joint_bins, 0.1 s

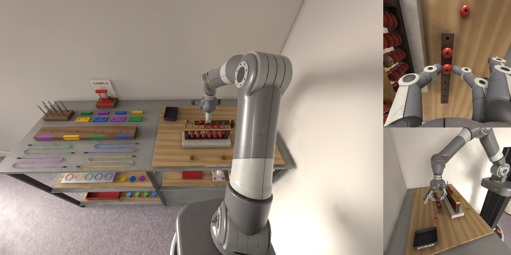R joints 17 36 17 93 -29 57 -3, 659 -53 97, 5 -1 -100, 99 -14 5, 22, tips 0 -24 176, 30 101 174, 0 21 178, -30 102 174. Torso joints 758. Base. Camera 16 145 774, 65 -10 -76, -15 -99 0

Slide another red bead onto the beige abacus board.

128 129 128 128 128 126 129 11 128 128 128 128 128 128 128 128 128 128 128 128 128 128 128 128
